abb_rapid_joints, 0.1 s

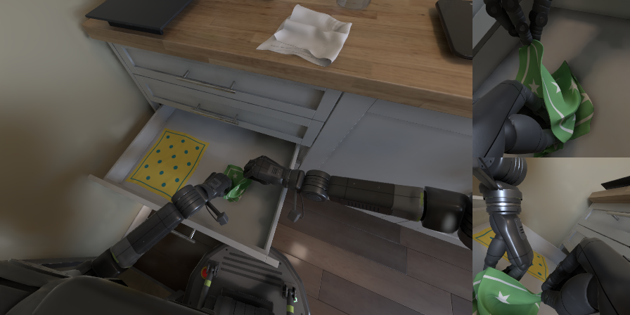R joints 77 32 -108 98 55 13 3, 430 75 582, 11 61 -78, 17 77 62, 0, tips 12 39 125, 17 49 125, 4 46 125, -12 47 121, -28 49 110. L joints 2 31 -27 121 7 -56 17, 384 156 490, 4 2 -100, -92 38 -3, 0, tips 15 -41 126, 21 -54 126, 4 -50 127, -13 -47 122, -28 -49 109. Torso joints 110. Base. Head 14 46. Camera 209 20 1154, 44 17 -88, 23 -97 -7
T_ROB_R: MoveAbsJ [76.6,32.4,-108.1,98.2,54.9,12.5,2.5], vmax, fine, tool0;
T_ROB_R: g_MoveTo 0.0;
T_ROB_R: Set_thumb [12.3,39.0,124.6];
T_ROB_R: Set_index [17.1,49.4,125.0];
T_ROB_R: Set_middle [3.7,45.5,124.5];
T_ROB_R: Set_ring [-12.3,47.2,121.3];
T_ROB_R: Set_little [-27.9,48.7,109.6];
T_ROB_L: MoveAbsJ [2.3,30.5,-26.9,121.2,6.6,-56.0,17.2], vmax, fine, tool0;
T_ROB_L: g_MoveTo 0.0;
T_ROB_L: Set_thumb [15.2,-40.5,125.8];
T_ROB_L: Set_index [20.6,-54.2,126.2];
T_ROB_L: Set_middle [3.7,-49.9,126.9];
T_ROB_L: Set_ring [-12.8,-47.1,121.9];
T_ROB_L: Set_little [-27.9,-48.8,109.1];
Set_torso [109.9];
Set_base [0.0,0.0,0.0];
Set_head [14.0,46.1];

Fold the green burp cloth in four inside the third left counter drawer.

T_ROB_R: Set_thumb [17.7,62.2,115.4];
T_ROB_R: Set_index [19.1,36.4,120.0];
T_ROB_R: Set_middle [4.6,40.6,121.7];
T_ROB_R: Set_ring [-12.3,47.1,121.3];
T_ROB_R: Set_little [-27.7,49.6,109.6];
T_ROB_L: MoveAbsJ [2.4,30.5,-27.0,121.2,6.6,-56.2,17.2], vmax, fine, tool0;
T_ROB_L: Set_thumb [17.1,-63.8,117.2];
T_ROB_L: Set_index [19.8,-41.7,121.2];
T_ROB_L: Set_middle [4.5,-42.3,123.2];
T_ROB_L: Set_ring [-12.8,-47.0,121.9];
T_ROB_L: Set_little [-27.8,-49.5,109.1];
Set_base [0.0,-0.1,0.0];
